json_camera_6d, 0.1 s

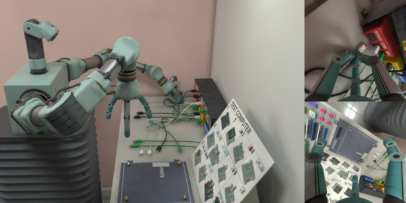R -80 65 1081, 0 91 41, -2 -41 91, 142, tips 0 -82 147, 71 41 147, -71 41 147. L 171 -1 1932, 67 72 17, 71 -57 -42, 0, tips 0 7 149, 6 -2 148, -7 -2 148. Base. Camera 805, 0 -91 -41
{"right": {"position": [-0.080, 0.065, 1.081], "rotation": [-1.000, 0.011, -0.022, -0.024, -0.410, 0.912], "gripper": 0.142, "thumb": [0.000, -0.082, 0.147], "index": [0.071, 0.041, 0.147], "middle": [-0.071, 0.041, 0.147]}, "left": {"position": [0.171, -0.001, 1.932], "rotation": [0.205, -0.403, 0.892, 0.710, -0.566, -0.418], "gripper": 0.000, "thumb": [0.000, 0.007, 0.149], "index": [0.006, -0.002, 0.148], "middle": [-0.007, -0.002, 0.148]}, "base": [0.000, 0.000, 0.000]}

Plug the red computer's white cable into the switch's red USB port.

{"right": {"position": [-0.079, 0.065, 1.082], "rotation": [-1.000, 0.011, -0.022, -0.024, -0.409, 0.912], "gripper": 0.142, "thumb": [0.000, -0.082, 0.147], "index": [0.071, 0.041, 0.147], "middle": [-0.071, 0.041, 0.147]}, "left": {"position": [0.168, 0.000, 1.935], "rotation": [0.174, -0.404, 0.898, 0.716, -0.574, -0.397], "gripper": 0.006, "thumb": [0.000, -0.009, 0.140], "index": [-0.011, 0.006, 0.137], "middle": [0.011, 0.006, 0.137]}, "base": [0.000, 0.000, 0.000]}
